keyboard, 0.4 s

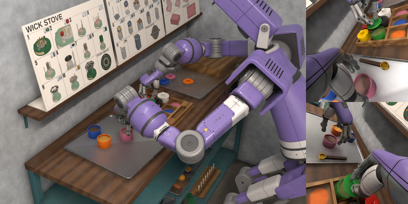R -10 831 1452, 1 100 0, -96 1 -29, 7, tips 15 36 124, 24 57 126, 6 59 125, -10 43 56. L -103 865 1275, 0 100 0, 26 0 -97, 63, tips 15 -8 125, 24 -86 125, 7 -86 125, -10 -40 66. Base. Camera 924, 0 51 86, 100 -1 0

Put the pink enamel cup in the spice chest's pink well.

R> f11 s2 x7 thumb 1 -1 1 index -1 -1 -1
